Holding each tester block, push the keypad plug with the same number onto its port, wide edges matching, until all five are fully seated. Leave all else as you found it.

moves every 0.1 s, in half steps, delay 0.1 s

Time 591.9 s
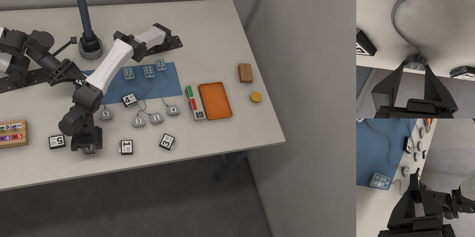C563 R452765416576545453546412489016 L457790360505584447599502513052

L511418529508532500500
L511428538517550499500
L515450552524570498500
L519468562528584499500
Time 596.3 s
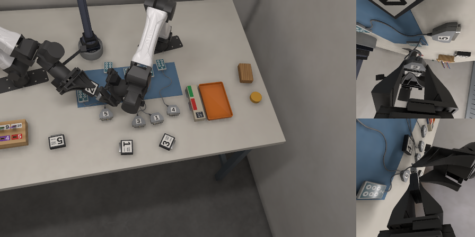C563 R460772411574547452547413488016 L464775408415549520474494404052

R493532510505494510500 L381340567499534581500
R500532538512480508500 L373332560478544586500
R502532545514476508500 L373330557474546587500
R498532534512482508500 L378332558483542583500
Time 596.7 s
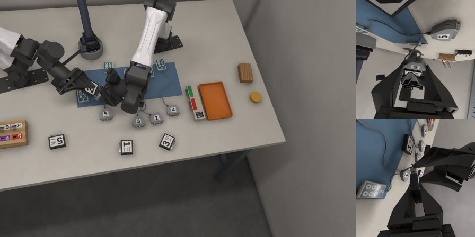C563 R461772411575547453548413488016 L463775408414548519474491404052

R490528499502500510500 L389340566509530576500
R482526470495516512500 L398350577532522568500
R480526465492518512500 L400352579535520568500
R483526474495514512500 L398352575527522571500
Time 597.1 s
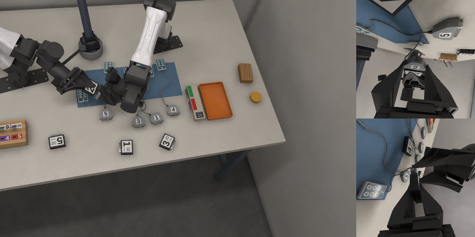C563 R460771411575547453547413488016 L463774409415548520473491404052

R492530503503498511500 L388346565504532578500
R501532531510482510500 L381340558482540584500
R501534537513480509500 L379338560479542584500
R500532527510484510500 L382340560486540583500
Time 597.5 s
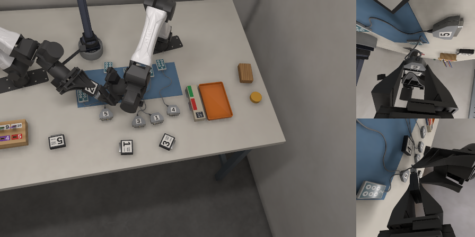C563 R461771412575547454547413489016 L463774408414548519473490404052

R491532497503500511500 L392346572506532576500
R483530474495514512500 L403354582527524568500
R482530467493518513500 L403356584529524568500
R485530475495512512500 L401354580522526570500
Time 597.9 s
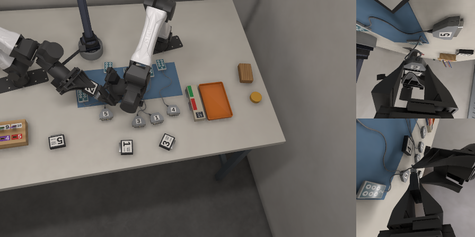C563 R460771411575547453547413488016 L463774408414548519474492404052

R492530506503498511500 L392346569502534578500
R501530534510484510500 L382336560482540584500
R502532540512482508500 L379334560479542584500
R500530533 L383340561482540581500
R496526516506492508500 L402364556493532567500
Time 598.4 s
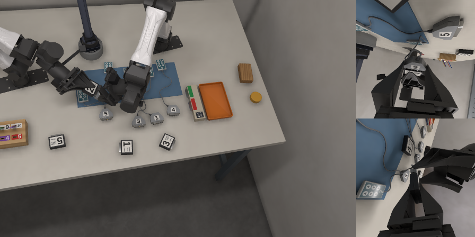C563 R461771412576547454547413489016 L462774408414548519474490404052

R494522500502500507500 L423392548502524551500
R494516497500502506500 L443422538504516537500
R497508497500502503500 L466450525505510524500
R500504497500502500500 L488476516505504510500
R501502499 L507496507504498498500
L510500504504496496500
R501502499499502501500
hold
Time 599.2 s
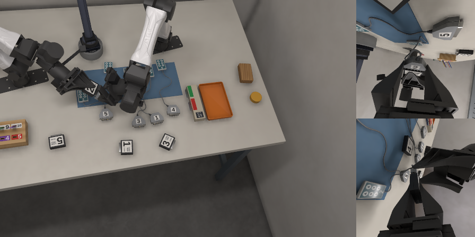C563 R461771411575546453546412488016 L464775409416550521472492404052

R500500497
R500500497500502500524
hold
hold
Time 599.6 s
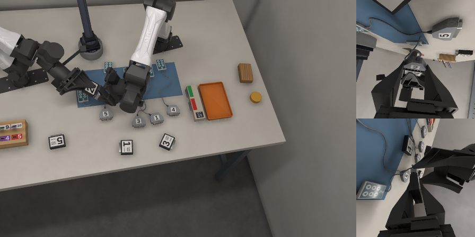C563 R461771411575546453547412489031 L464775409416551520472493404052

hold
R499498499
R492488503
R481474512500500497500
R461460524
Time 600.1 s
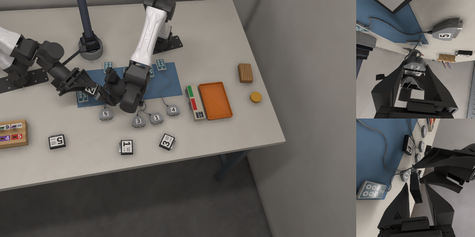C563 R460771411575546453547412488040 L464775409416551520473493404052

R449452532501500493500 L501496499499498499500
R449456529 L495502487501496493500
R458466521 L490508472505490483500
R474478511 L482512443510476468500
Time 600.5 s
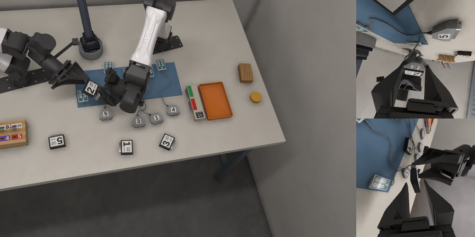C563 R453765416576545454545412488040 L464776408417552520473494404052

L473516415514462456500
R494488500 L465518397514446450500
L463520390511434450500
L463518390507424457500
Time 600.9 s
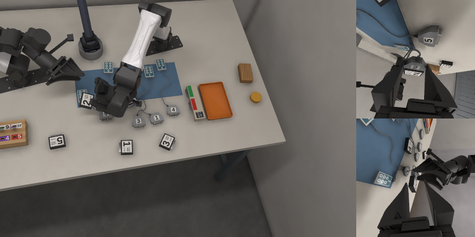C563 R450764417576546454546412488040 L462778397428569510492506401052

L463516390502416466500
L466516389496410475500
L468518391491408483500
L469522398487416491500
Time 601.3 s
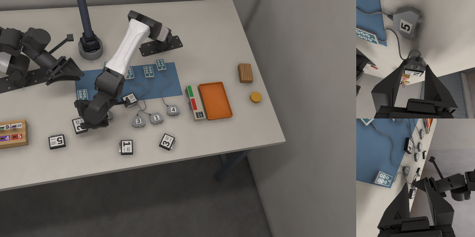C563 R450764417576546454546412488040 L457782380449584483540506409052

L470528409486428498500
L475536427487450502500
L480540448490472505500
L489540471496488502500
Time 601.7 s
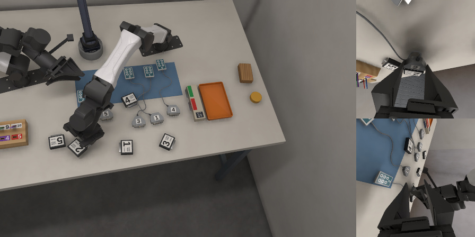C563 R450764417576546454546412488040 L453787365466585459576499434052

L491532486
L493518490497498500500
L497520494500498500513
hold
